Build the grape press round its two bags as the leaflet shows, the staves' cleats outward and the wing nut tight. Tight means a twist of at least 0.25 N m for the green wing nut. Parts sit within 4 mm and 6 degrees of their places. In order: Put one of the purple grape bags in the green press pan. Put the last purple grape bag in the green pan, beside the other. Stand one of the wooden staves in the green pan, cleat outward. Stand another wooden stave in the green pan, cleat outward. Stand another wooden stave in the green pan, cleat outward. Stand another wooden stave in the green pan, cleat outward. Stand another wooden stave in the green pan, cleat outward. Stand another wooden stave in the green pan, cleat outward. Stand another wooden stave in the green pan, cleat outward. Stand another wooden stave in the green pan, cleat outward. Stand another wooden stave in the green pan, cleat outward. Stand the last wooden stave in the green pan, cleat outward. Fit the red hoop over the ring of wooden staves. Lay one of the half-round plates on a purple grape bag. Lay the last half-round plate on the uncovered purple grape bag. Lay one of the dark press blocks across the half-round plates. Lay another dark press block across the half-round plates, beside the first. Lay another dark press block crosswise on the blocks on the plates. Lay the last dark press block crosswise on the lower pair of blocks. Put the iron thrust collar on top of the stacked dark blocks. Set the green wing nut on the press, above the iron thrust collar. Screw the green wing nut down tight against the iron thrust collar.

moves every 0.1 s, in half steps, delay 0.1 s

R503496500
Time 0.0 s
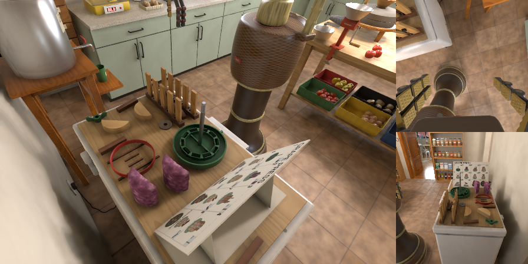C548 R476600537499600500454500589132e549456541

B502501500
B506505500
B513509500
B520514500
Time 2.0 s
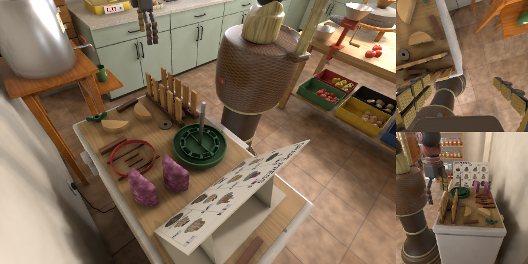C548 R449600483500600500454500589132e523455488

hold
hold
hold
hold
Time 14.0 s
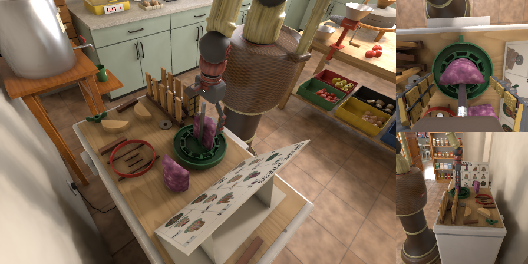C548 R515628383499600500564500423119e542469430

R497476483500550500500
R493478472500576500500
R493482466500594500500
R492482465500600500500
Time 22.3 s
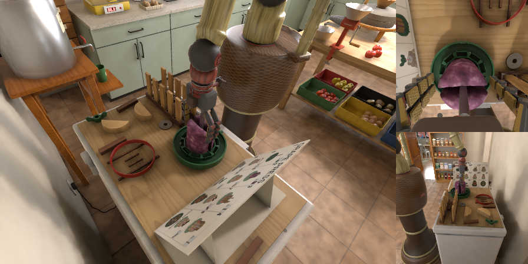C548 R508633377500600501434499575119e538475425

hold
R503478503
R502462504499502501460
R495454509499510501460
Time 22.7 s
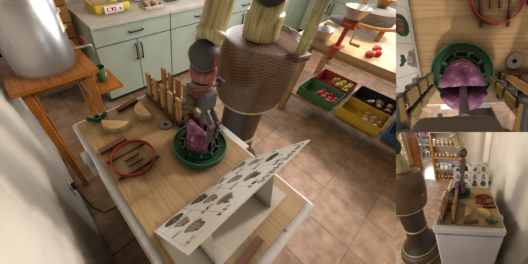C548 R508632377500600501434499575119e538475426

R485460519500524500460
R467460535500552500500
R452460554500576500460
R443460570500594500460
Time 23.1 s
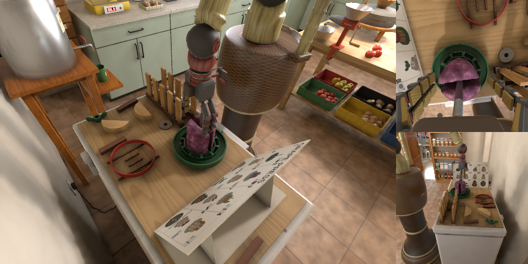C548 R505624380499600500449500586112e539469431

R442462577500602500460
R449474589500606500460
R458486601501606501460
R470506606501600501460
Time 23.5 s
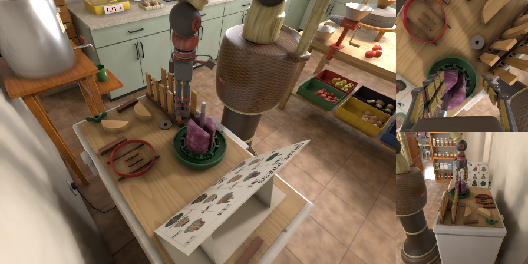C548 R494617395500600499515501599077e535464442

R478518597501590501466
R488526571501566501500
R494522544501542501500
R498512520501520501500
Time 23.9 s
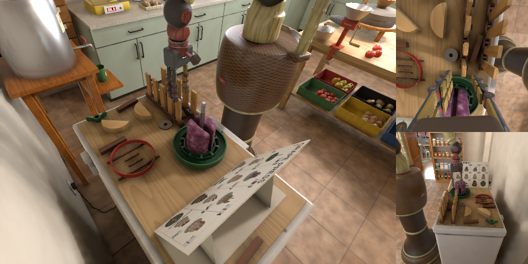C548 R489620413500600499570501571041e531463451

hold
hold
hold
hold
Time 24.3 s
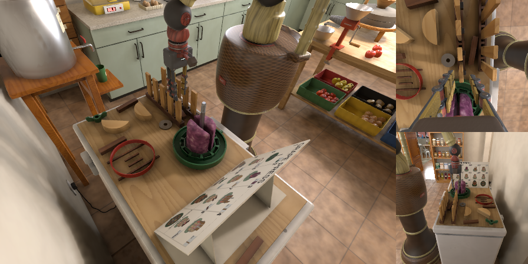C548 R488622415499600500576501565034e530463451

R497504503
R494512503501498499500
R494522503
R497528503
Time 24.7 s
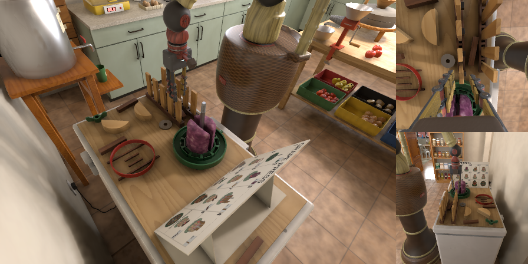C548 R487624416500600501576500565034e529465450

R502530504
R503526503
R501516501
hold
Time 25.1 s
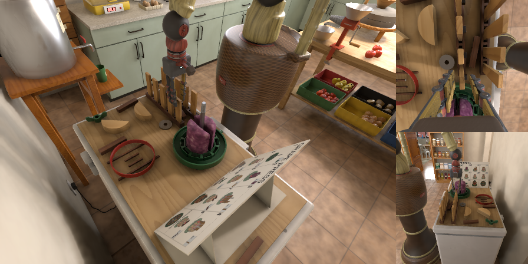C548 R487631415500600501576499565034e526469447

hold
R502496504497500500466
hold
R500496503500500500500
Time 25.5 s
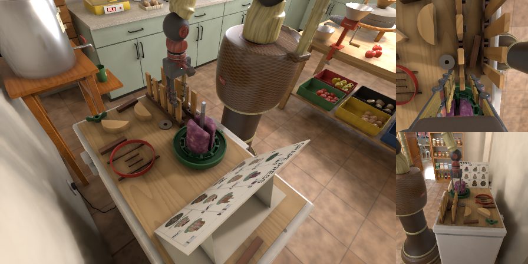C548 R487631415500600500576500565034e525469447

R500496503
hold
hold
hold
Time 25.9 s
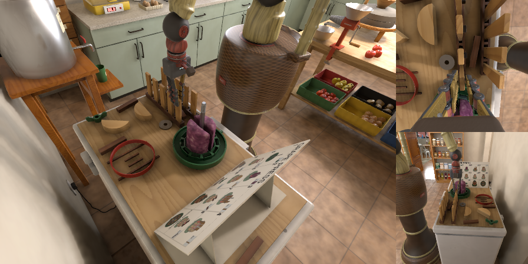C548 R487631415500600501576500565013e525469447

hold
hold
hold
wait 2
R500478503
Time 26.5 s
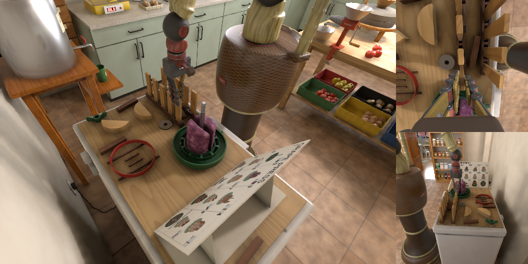C548 R487631415500600500576500565011e525469447

R501460501
R510448498
R528452493
R557454480
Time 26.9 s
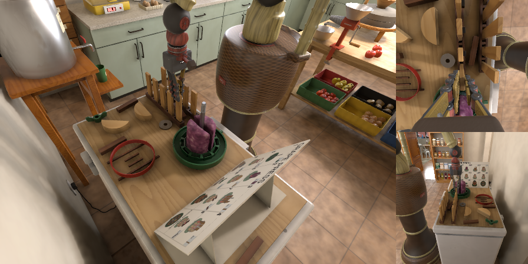C548 R489623415500600500576500565011e531464450

R588454464
R609456454
R616462449
R613482441
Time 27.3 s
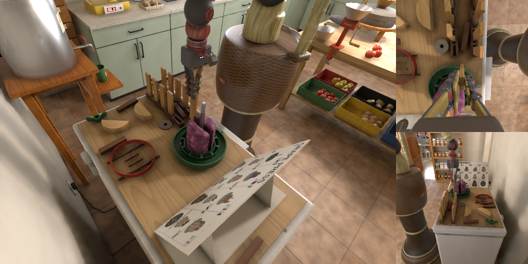C548 R506615407499600501576500566011e541458450

R600498434
R570512442
R541516456
R518512478
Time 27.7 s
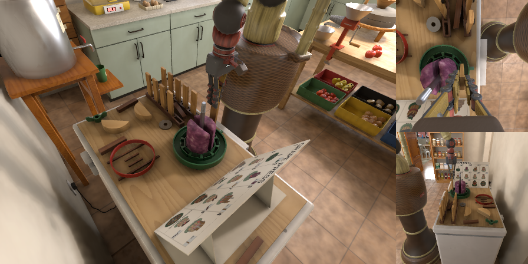C548 R524616395499600501575500566011e551458444

R504502496
hold
hold
hold
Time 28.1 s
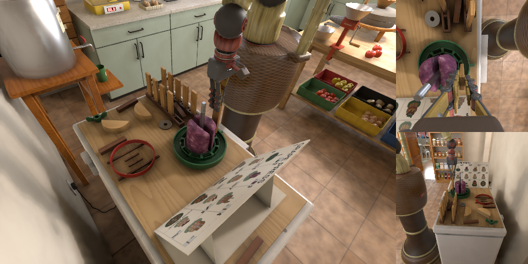C548 R525617393500600500576500565011e551459442

hold
hold
R500498500
R500498500
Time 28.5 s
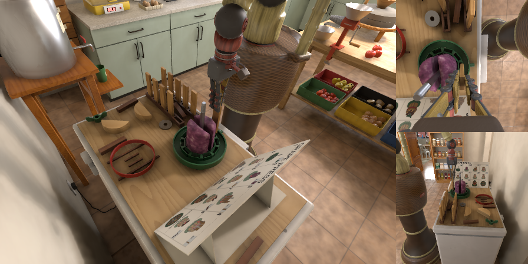C548 R525617393500600500576499566011e551459442

hold
hold
R497506503497502500500
R493516502
R493524502497500500500
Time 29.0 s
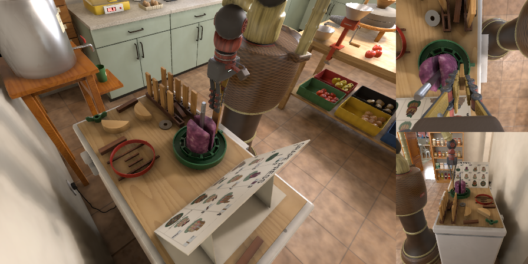C548 R524618392500600500576500565011e551460441

R496524502
R500526503
R502524504499500501515
R502514504
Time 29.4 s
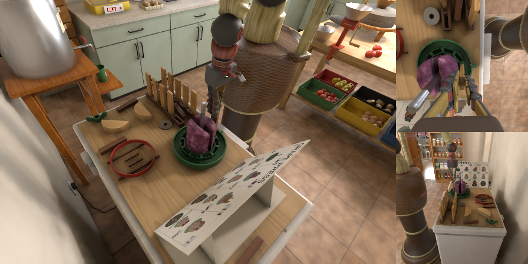C548 R523623392501600499576500565011e548463438

hold
hold
hold
hold
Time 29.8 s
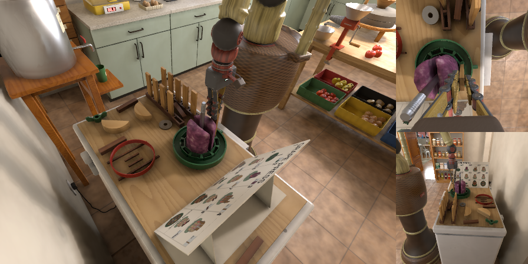C548 R523626392500600499576501565018e547464437

hold
hold
hold
hold
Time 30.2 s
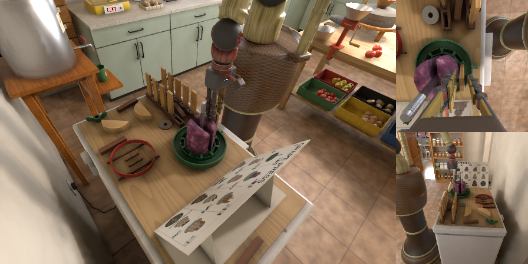C548 R523626392500600499576501565026e547464437

R502496504
hold
hold
hold
R500478503
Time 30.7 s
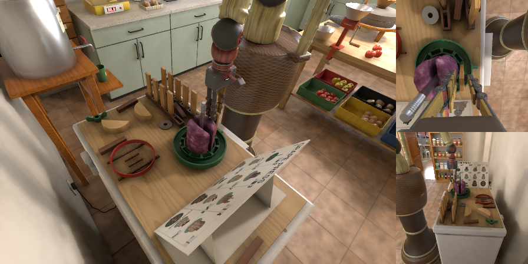C548 R523626392500600499576501565026e548464437

R500460506
R495456514
R485468530500500500508
R465482561
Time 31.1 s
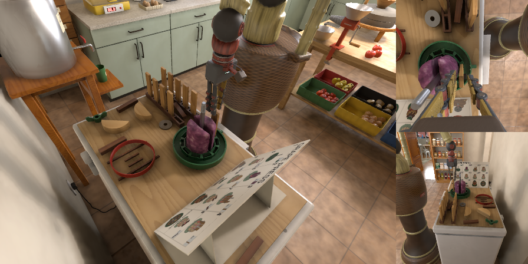C548 R523619394500600498576501565026e549461441

R449494589501500499500
R439502612
R438506620503502500500
R442512612
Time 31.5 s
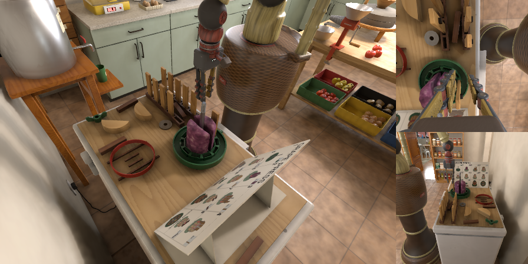C548 R512619412501600498576500565032e545458450

R450518598
R468528566
R486538533
R496544510
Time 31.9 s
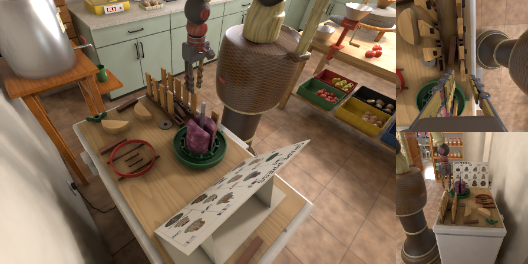C548 R503625429501600499576500564034e536460457

R500542503
R500524503501500501500
R502508504
hold
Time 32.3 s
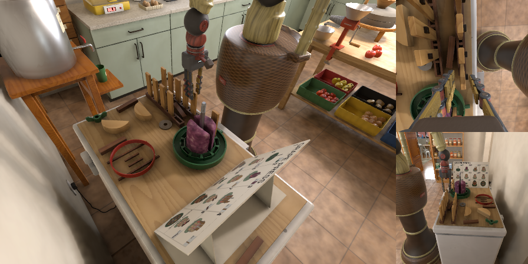C548 R503631429501600500576499565034e532464453

hold
hold
hold
hold
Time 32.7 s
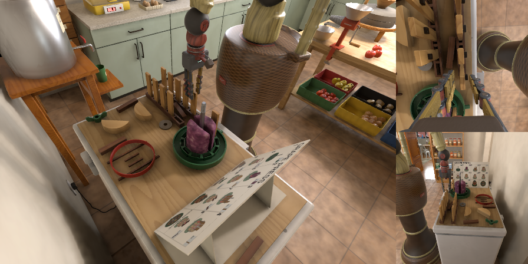C548 R503631429500600500576500565034e532464453

hold
R500496503
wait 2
R501498501
R501498501500500500483
R502500504
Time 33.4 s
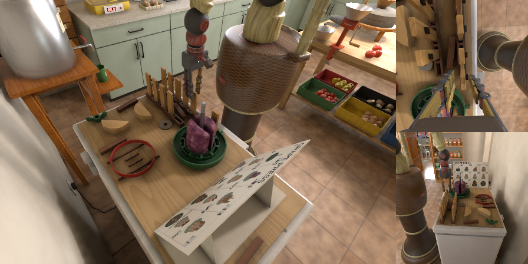C548 R503631429500600500576500565034e532464453

R500498506499500501466
hold
hold
hold
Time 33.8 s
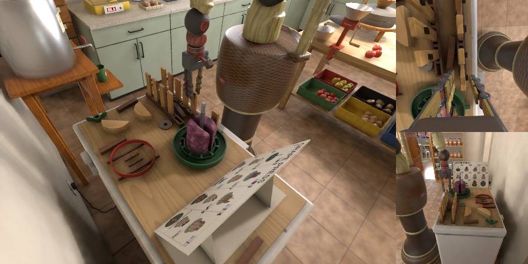C548 R503631429500600500576500565033e532464453

R501498501
hold
hold
hold
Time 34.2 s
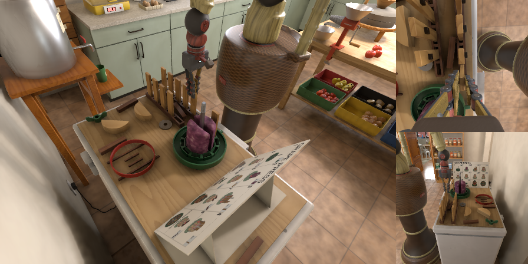C548 R503631429500600500576500565011e532464453

R502486504
R502466504
R503452497500496500500
R508450486501490499500
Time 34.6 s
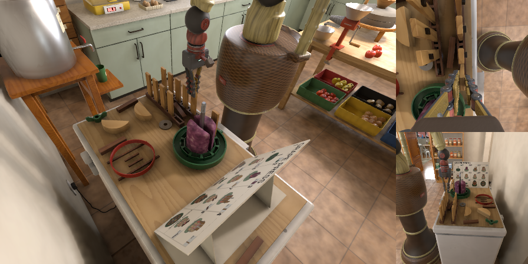C548 R503629429500600500576501565011e534463455

R518456457501474499500
R531456420500454500500
R540462392499440499500
R544474382499432499500
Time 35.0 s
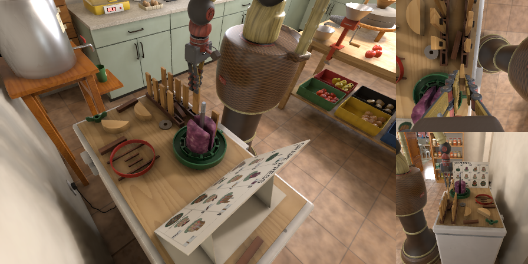C548 R506620421499600501564500577011e541458454

R539488397498438496500
R527498427497454497500
R513500460497474497500
R505500488497488500500
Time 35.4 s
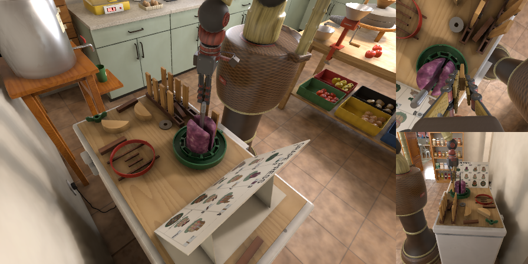C548 R514617398500600501526499597011e546459445

hold
hold
hold
R500508497499500499500
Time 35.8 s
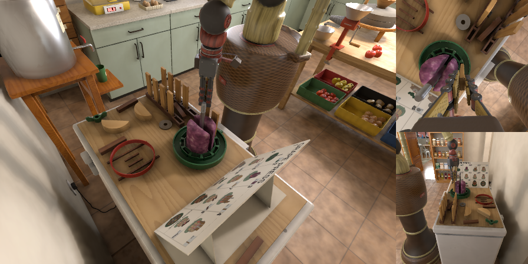C548 R514617398500600500523500597011e546459445

R498518496
R500526497
R500524500497500500500
R502524504
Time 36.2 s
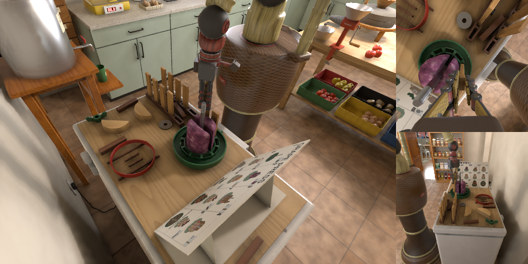C548 R514621396500600499523500597011e544462442

R502522504499500501515
R502514504
hold
hold
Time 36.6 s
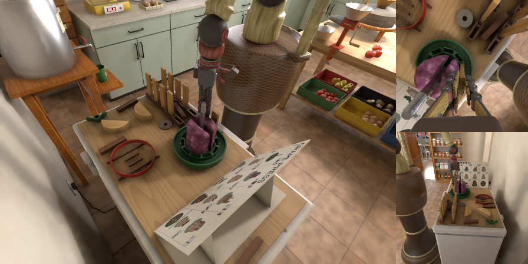C548 R514626397500600499523501597011e543465440

hold
hold
hold
hold
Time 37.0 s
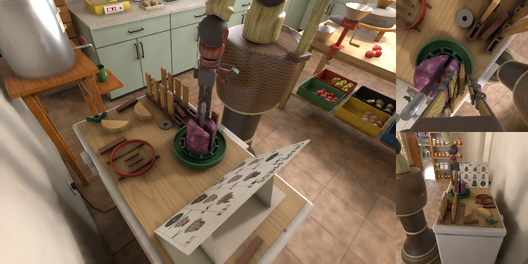C548 R514626397500600499523501597026e543465440

hold
hold
hold
hold
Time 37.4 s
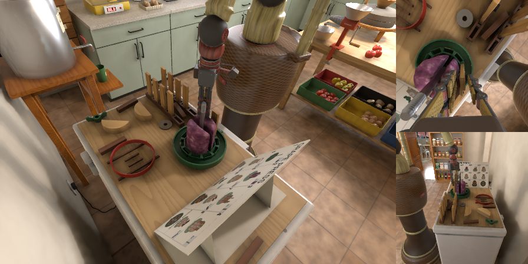C548 R514626397500600499523501597026e543465440

R501480501
R500464503500502500500
R493458507500504500500
R485466519500508500508
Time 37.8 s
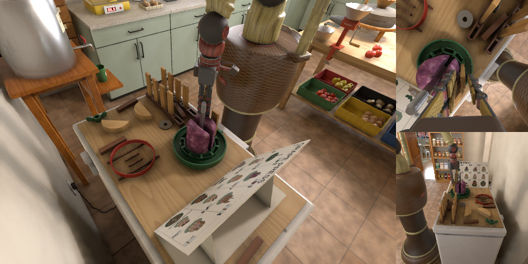C548 R514622396500600499524501597026e544463441

R460474537500520500500
R435482555501534499500
R413490572501544499500
R405496581501548499500
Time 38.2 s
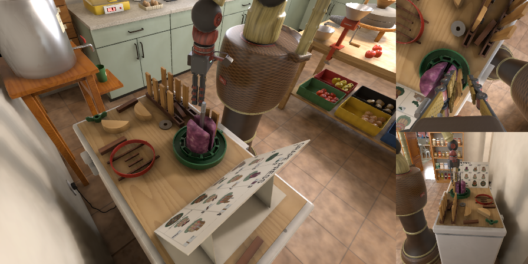C548 R507617403500600499536501593026e542460447

R401506583501550501500
R404516580501548501500
R416522569501540501500
R434526556501532501500
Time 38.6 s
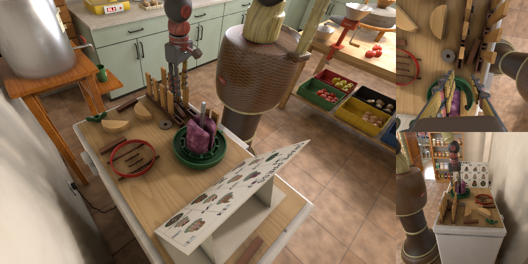C548 R487619418501600499565501576034e531461455

R460534534503520503500
R484542518503510503500
R497542506
R500538503
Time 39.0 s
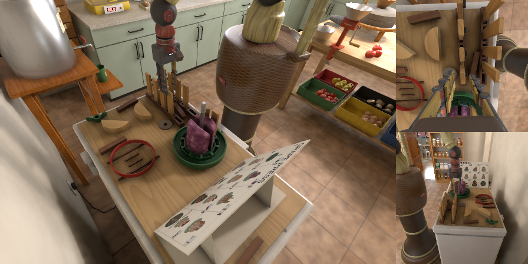C548 R477626426501600499576500565034e523467456

R501522501
hold
R500496503
hold
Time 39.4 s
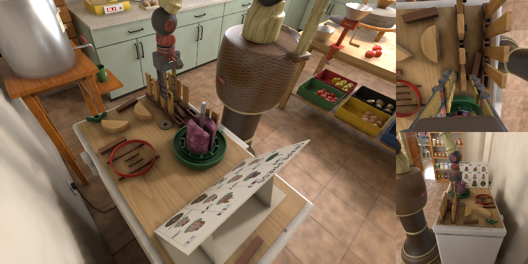C548 R477631426500600500576500565034e520470454

hold
R502498504500500500483
R503498506500500500466
hold
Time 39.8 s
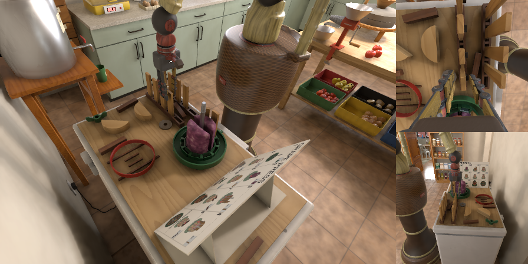C548 R477631426500600500576500565034e520470454

hold
hold
hold
hold
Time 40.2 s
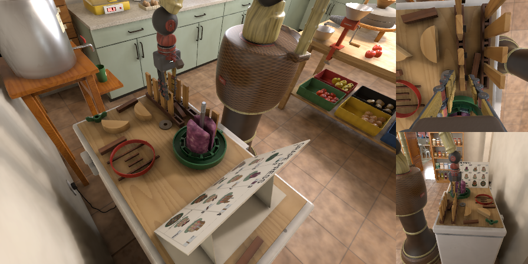C548 R477631426500600500576500565027e520470454

hold
hold
hold
hold
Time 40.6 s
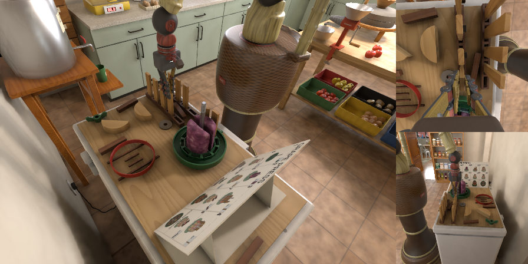C548 R477631426500600500576500565011e520470454

R502492504
R502476504
R501458501500498500500
R507452496500490500500
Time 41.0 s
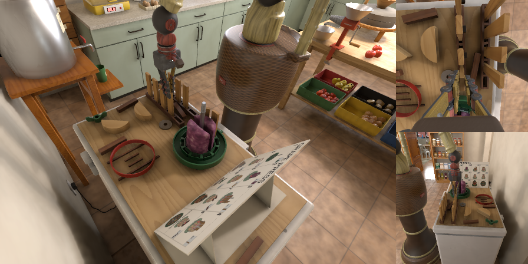C548 R477630427500600500576500565011e521469454

R516456485500478500500
R531462461500450500500
R550464437501422499500
R567466420500402497500
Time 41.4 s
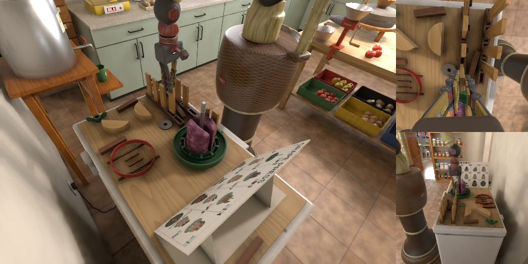C548 R480621423500600500564500577011e527464455

R578468414500394497500
R579478415499394499500
R575488422497402497500
R557500441497428497500
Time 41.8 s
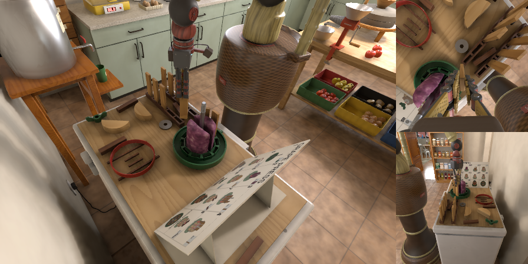C548 R495616405499600501499499600011e537461448

R537506463497454497500
R516506485499478499500
R506500497499492499500
hold
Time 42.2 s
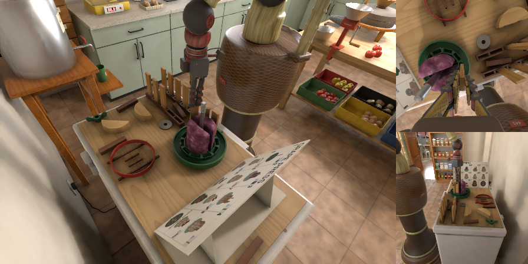C548 R503617396500600501462499593011e541462444

hold
hold
hold
R503508500
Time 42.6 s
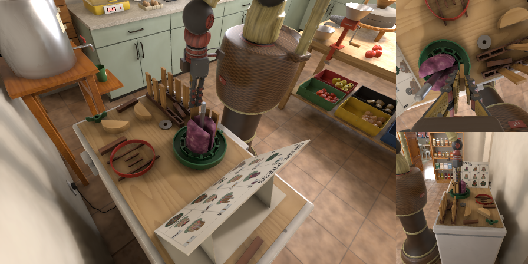C548 R504617396500600500462500592011e540462444

R503520497499500501500
R503526497
R503526500
R503524503
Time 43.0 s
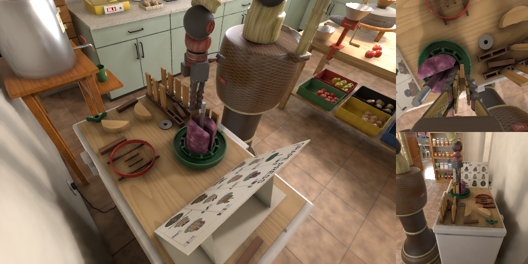C548 R504621395500600500462500592011e539464441

R502524504500500500515
R500514503
hold
hold
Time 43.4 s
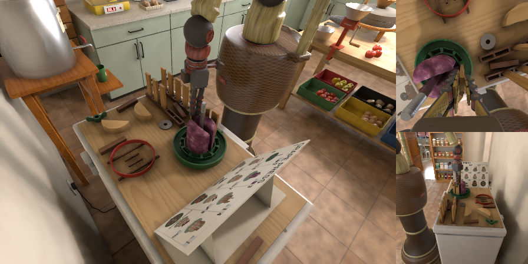C548 R504626395500600500462500592011e537467439

hold
hold
hold
hold
